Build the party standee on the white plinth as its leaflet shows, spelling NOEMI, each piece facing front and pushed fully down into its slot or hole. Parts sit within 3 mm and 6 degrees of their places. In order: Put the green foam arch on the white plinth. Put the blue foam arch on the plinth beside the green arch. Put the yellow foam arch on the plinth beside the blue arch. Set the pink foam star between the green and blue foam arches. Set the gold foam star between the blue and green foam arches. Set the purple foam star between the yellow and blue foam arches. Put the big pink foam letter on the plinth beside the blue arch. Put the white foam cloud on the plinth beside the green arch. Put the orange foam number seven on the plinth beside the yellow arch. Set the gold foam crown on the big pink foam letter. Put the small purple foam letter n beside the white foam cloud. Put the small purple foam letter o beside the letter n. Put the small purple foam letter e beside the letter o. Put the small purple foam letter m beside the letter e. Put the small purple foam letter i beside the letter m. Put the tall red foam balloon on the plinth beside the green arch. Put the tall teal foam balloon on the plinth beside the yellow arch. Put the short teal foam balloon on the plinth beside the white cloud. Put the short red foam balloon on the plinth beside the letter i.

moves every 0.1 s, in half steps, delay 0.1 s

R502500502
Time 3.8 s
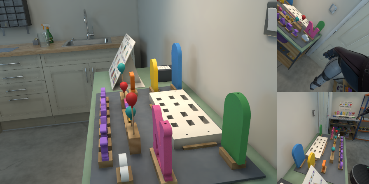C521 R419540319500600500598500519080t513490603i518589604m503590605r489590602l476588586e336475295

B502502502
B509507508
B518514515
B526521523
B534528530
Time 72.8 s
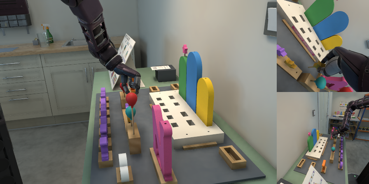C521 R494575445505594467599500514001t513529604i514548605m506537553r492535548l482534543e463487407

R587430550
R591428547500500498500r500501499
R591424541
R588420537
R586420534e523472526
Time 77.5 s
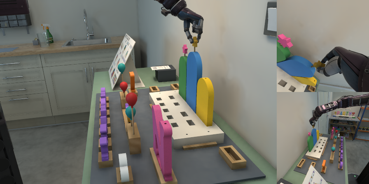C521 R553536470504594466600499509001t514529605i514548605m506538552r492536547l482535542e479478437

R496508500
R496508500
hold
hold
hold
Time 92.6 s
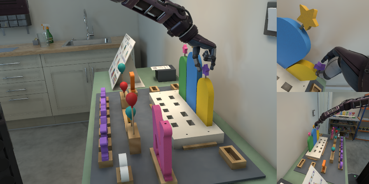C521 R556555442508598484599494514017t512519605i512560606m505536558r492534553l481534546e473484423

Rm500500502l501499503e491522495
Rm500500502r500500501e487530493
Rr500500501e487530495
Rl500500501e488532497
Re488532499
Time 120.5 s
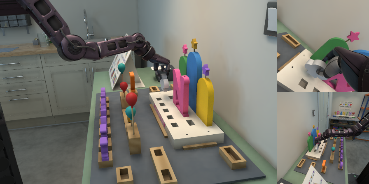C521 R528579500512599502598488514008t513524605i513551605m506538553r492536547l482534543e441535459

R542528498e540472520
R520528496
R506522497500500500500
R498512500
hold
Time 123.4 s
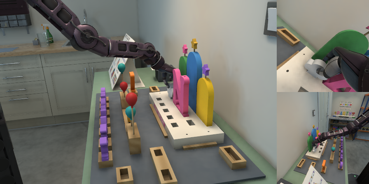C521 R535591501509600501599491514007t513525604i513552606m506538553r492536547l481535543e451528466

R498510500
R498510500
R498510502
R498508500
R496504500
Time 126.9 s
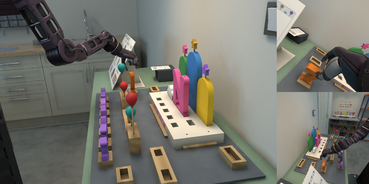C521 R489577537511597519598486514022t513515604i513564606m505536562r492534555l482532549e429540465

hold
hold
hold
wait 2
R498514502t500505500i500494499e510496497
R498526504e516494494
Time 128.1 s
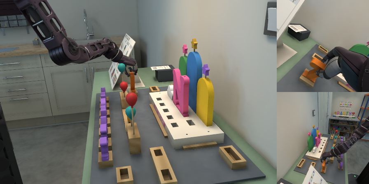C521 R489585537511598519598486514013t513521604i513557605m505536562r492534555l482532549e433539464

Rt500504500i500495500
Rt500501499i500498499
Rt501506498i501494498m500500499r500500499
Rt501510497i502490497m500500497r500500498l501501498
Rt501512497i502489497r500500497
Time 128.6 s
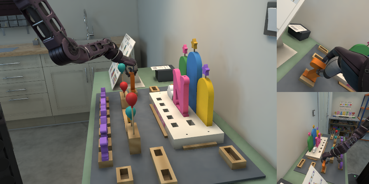C521 R489585537511598519598486515009t512523605i513553605m505536562r492534555l482532549e433539464

Rt501512497m500500497
Ri501489497m500500497r500500498l501500498
Ri501489496r500500498
Rm500500497r500500498l500500498
hold
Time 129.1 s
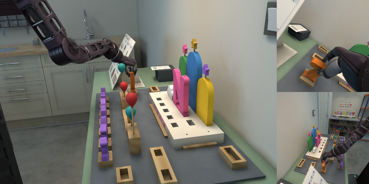C521 R489585537511598519598486515007t513524604i513552605m505536557r492534551l483533546e433539464

R498492500m500500497r500500498l500500498
R498480500
R498460500
R500440502m500501499r500501499l500501499
R508426501
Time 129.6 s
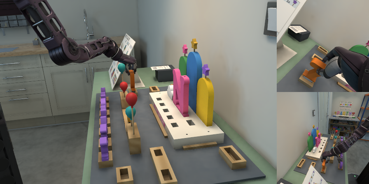C521 R489582537511598519598486515007t513524604i513552605m505536554r492533549l482533544e433539463

R522424498
R541440490m500501499r499501499l500501499
R561468484
R569492463e542480476
R566502435e535484450
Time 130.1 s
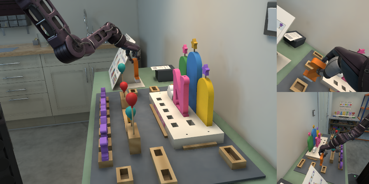C521 R495568536511597519598486515008t513524604i513552605m505538553r492535548l482535543e439536463

R555502408r500501499e525488425
R541500391e515490412
R533498384500500500500
R527496385
R527496385
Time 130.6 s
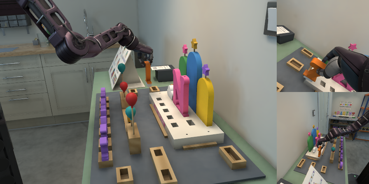C521 R509568517511598519598486515008t513524604i513552605m505538552r491536547l482535543e444533445

R527496385
R527496385500500502500
R527496385
R526496383e501450413
R526496383e502444417
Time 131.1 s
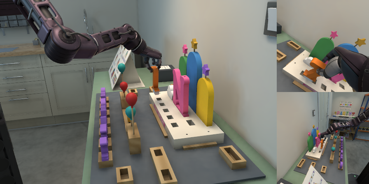C521 R516567489510598520598487515008t513524604i513552605m505538552r491536547l482535543e444526423

R526496383498502500500
R525498385
R529498385
R531498384
R540500394500500502500
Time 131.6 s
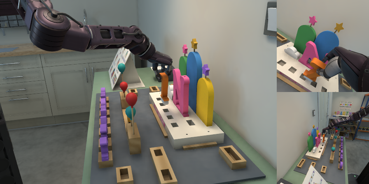C521 R523566458510598519598487514008t513524604i513552605m505538552r491536547l482535543e444512405

R549502407
R563510429
R576518456
R571524483
R548530499
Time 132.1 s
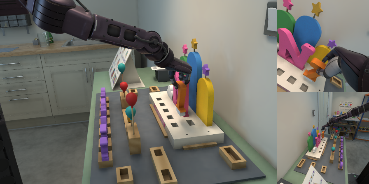C521 R535568438509598519598488514008t513524604i513552605m505538552r491536547l482535543e452503404

R520530504
R504524504
R498512502498500498500
hold
hold
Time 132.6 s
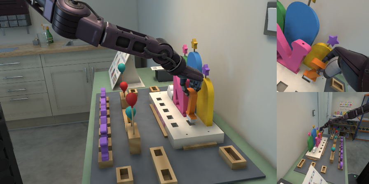C521 R544575436509598519598488514008t513524604i513552605m505538552r491536547l482535543e456508414

hold
hold
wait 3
R496498504
hold
hold
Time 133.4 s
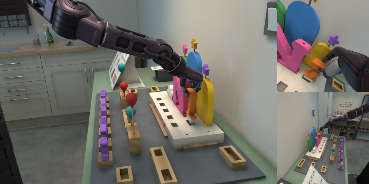C521 R544575437509598519598488514008t513524604i513552605m505538552r491536547l482535543e456508414

hold
R496498502
R494500505
R495504507
R494508505
R496510504
R496510502
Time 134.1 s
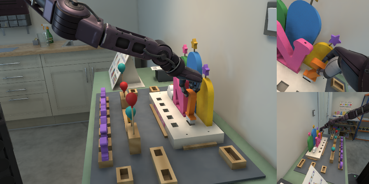C521 R543576437509598519598488514008t513524604i513552605m505538552r491536547l482535543e456509414

R498510502
R498508502
R498508502
R496510502
R496510502
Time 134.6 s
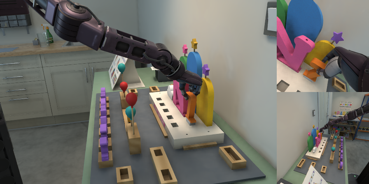C521 R543578437509598519598488514008t513524604i513552605m505538552r491536547l482535543e457510417

R496510502
R496510502
R496512502
R496508502t502512496i502490497
R498504502500500500500
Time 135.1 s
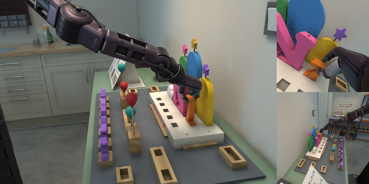C521 R543582437509598519598488514008t513524604i513552605m505538552r491536547l482535543e457512419

R496502502
hold
hold
R496498502t501509498i501491497
R496496502t500504499i500496499
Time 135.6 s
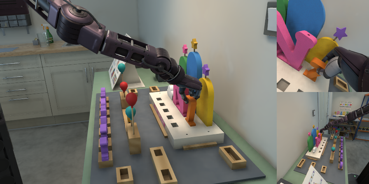C521 R543582437509598519598488514007t513525604i513552605m505538552r491536547l482535543e457512420

Rt500499500i500501500
Rt500498500i500503500
Rt500496500i500505500
Rt500496500
Rt500498500i500504500m500499502r500500501l500500501
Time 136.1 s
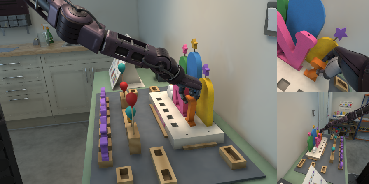C521 R543582437509598519598488514013t513522604i513557605m505538552r491536547l482535543e457512419

Rt500498500m500499505r500499503l500499503
R494488503m500498506
R488474501m500499506r500499505l501498504
R474454501m500500505l500500503
R456434500498500500500r500500503
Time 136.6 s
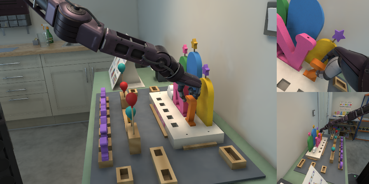C521 R542579437509598519598488514016t513519604i513560605m505536559r492534551l482533547e456511417

R433430509494500499500r500500502l500500501
R414442521488500499500m500500501r500500502l500500501
R401474534484502498500
R393508539480504496500l500500501
R393538537475504494500r500499501
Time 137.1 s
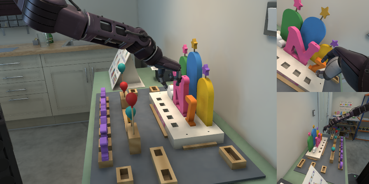C521 R524568440511599510598488514016t513519604i513560605m505536562r492534555l481534549e446502399

R395556537473504495500
R399562536475504494500
R399562540478504496500
R402562542481502496500l501499501
R408560541486502497500
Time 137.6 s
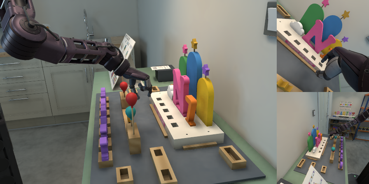C521 R500581448515598490598486514016t513519604i513560605m505536562r492533555l481533549e429517401

R425556534
R454548523
R477540512
R492528505
R498516502
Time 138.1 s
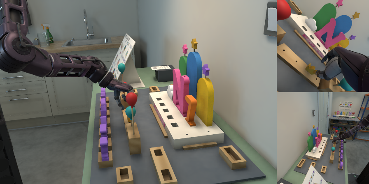C521 R487593454516598485598486514016t513519604i513560605m505536562r492533556l482533550e417528408

hold
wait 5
R500500502
R502502502
hold
hold
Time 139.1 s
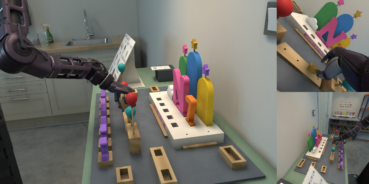C521 R487594454516598485598486514016t513519604i513560605m505536562r492533556l482533550e417529409

hold
R500506502t500504500i500496500
R500516504
R500530504i500496500
R498538504498500500500t500503500i500496500
R498534504i500496500
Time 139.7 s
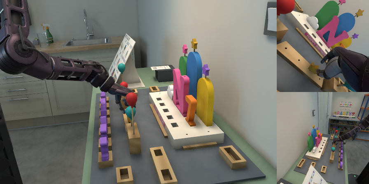C521 R487597454516598485598486514011t513523604i513556605m505536562r492533556l482533550e416530410

R500524502t500503500i500496500
R500514502i500495500
Rt500503500i500495500
Ri500495500
Rt499498500i500495500
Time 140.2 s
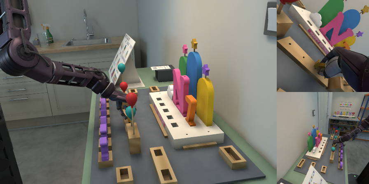C521 R487603454516598485598486514005t513526604i513551605m505536562r492533556l482533550e416532414

Rt500501500i501497499
Rt500507498i501494497m500500499r500501499l500500499
Rt501513496i501491496m500500497r500500497l500500498
Rt501513496i501491496l501500498
Rm500500497l501500498
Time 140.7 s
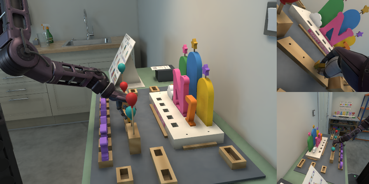C521 R487603454516598485598486514003t513526604i514547605m505536562r492534555l482533550e416532414

Rt502511497i502490496m500500497r500500498l501500498
Rr500500498
R500492502m500500497r500500498l500500498
R500480502
R500460502m500500498r500500498l500500498e510482475
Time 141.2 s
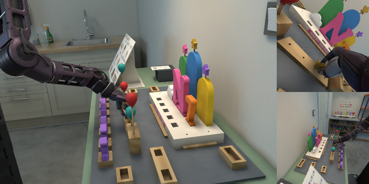C521 R487602454516598485598486514002t513527604i514547605m505537557r492533551l483533546e416532413

R500436502m500500498r500500498
R510414501
R524398502
R546396501500500502500m500501499r500501499l500501499
R570406501e573458483
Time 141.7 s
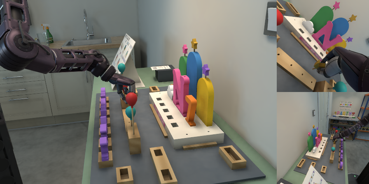C521 R490584454516598485598486514002t513527604i514547605m505537554r492533549l482533544e419526406

R591420503498500504500
R603432506498500504500
R607438507498500504500m500500499r500501499l500501499
R607438509
R605434508500500502500
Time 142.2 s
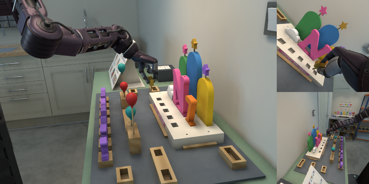C521 R513566455513598484598489514002t513527604i514547605m505538553r492534548l482534543e438518407

R601432506500500504500
R597430504t502511497r499501499
R587436505
R569456505
R547482503
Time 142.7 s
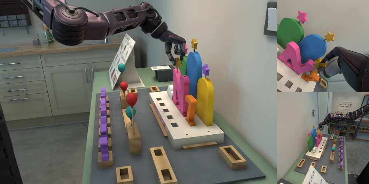C521 R534552456511598484599492514002t513527604i514547605m505538552r491535547l482535543e454512416

R524504504
R508512501
R500510500
R498506500
hold
